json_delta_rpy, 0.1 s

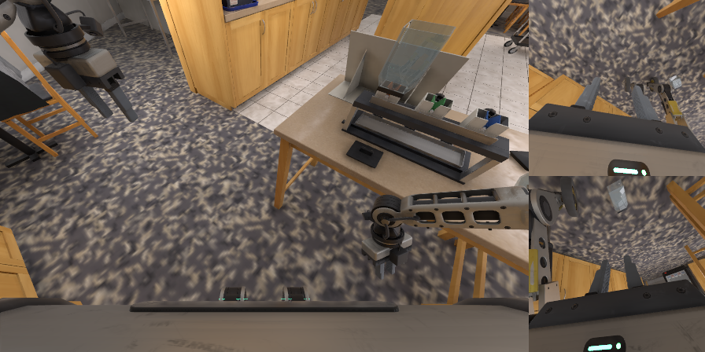R 184 -340 730, -50 -23 -83, 34 -94 6, 26. L 459 329 1051, 0 0 -100, -22 -98 0, 56. Base. Head 0 54. Camera 113 0 1292, 58 0 -81, 0 -100 0

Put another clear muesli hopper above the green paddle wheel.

{"right": {"position": {"x": -7.4, "y": -5.9, "z": -3.7}, "rotation": {"roll": 0.7, "pitch": 1.6, "yaw": 2.2}}}
